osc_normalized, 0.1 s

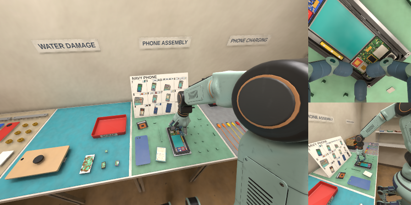R 416 -17 32, -1 0 -100, 98 19 -1, 21, tips 0 -19 132, 15 10 132, -15 10 132. Base. Camera 64 196 576, 76 -12 -64, -16 -99 0

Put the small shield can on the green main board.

[0.129, -0.010, -0.002, 0.001, -0.001, -0.098, 0.68, 0.000, 0.000, 0.000, 0.000, 0.000, 0.000, 0.004, -0.008, 0.004, 0.000, 0.000, 0.000]
